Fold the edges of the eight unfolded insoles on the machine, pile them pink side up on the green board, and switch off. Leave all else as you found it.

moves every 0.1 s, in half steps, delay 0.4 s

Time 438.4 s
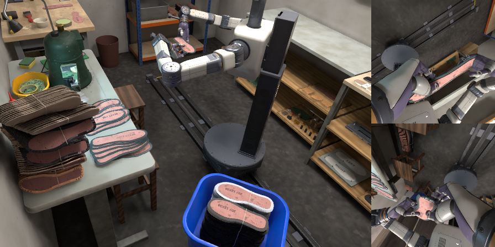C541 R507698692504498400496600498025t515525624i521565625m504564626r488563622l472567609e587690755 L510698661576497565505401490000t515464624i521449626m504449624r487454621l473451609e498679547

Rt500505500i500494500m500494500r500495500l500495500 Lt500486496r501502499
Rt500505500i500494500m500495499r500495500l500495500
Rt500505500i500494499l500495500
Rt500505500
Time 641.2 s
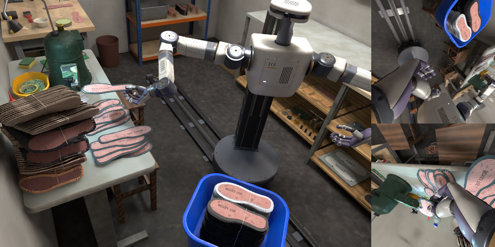C541 R447696534405487527488599506000t516538624i522552625m504553625r487547622l472549609e492661594 L682700480414493550513401507040t515480625i521426625m504426625r487425621l472423609e763676534

R535510453506440496500
R541508455505440498500t501513496m500496498
R551508458505440498500
R558508461507442498500
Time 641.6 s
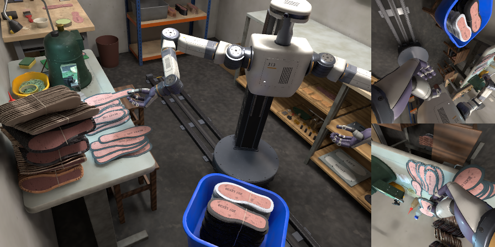C541 R451697523401490489489599504000t516538624i522552625m504553625r487547622l472549609e494658601 L682700481414493550513401507040t515480625i521426625m504426625r487425621l472423609e763676534

R567508466507442498500
R572508470506442500500e519484536
R580510477506440500500
R587508482506440500500
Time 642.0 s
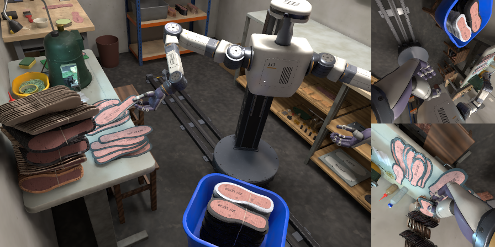C541 R459699513411492455490599504000t515538625i522552625m504553625r487547622l472549609e496654607 L682700481414493550513401507040t515480625i521426625m504426625r487425621l472423609e763676534

R591508489506440502500
R587508492506446502500
R560506498504464501500
hold
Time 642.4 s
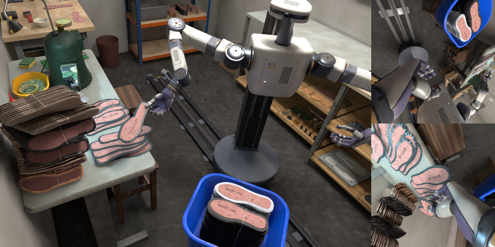C541 R477701505440496420488599504000t515538625i522552625m504553625r487547622l472549609e501649616 L682700480414493550513401507040t515480625i521426625m504426625r487425621l472423609e763676534

R503500499500496500500
hold
hold
hold
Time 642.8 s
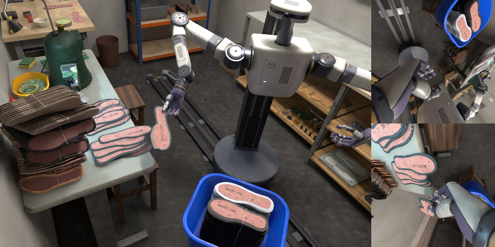C541 R493702503467498406486599503000t515538625i522552625m504553625r487547622l472549609e504645620 L682700481414492550513401507040t515480625i521426625m504426625r487425621l472423609e763676534

hold
hold
hold
hold
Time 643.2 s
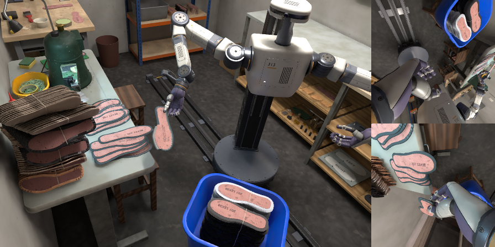C541 R493702503468498405486599503000t515538625i522552625m504553625r487547622l472549609e504645620 L682700480414493550513401507040t515480625i521426625m504426625r487425621l472423609e763676534

hold
hold
hold
hold
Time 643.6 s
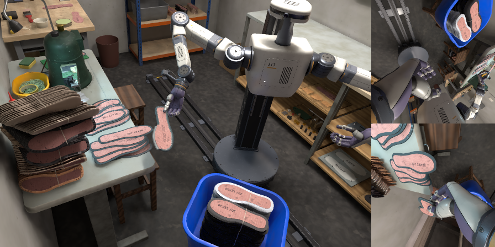C541 R493702503468498405486599503000t515538625i522552625m504553625r487547622l472549609e504645620 L682700480414493550513401507040t515480625i521426625m504426625r487425621l472423609e763676534

hold
hold
hold
hold
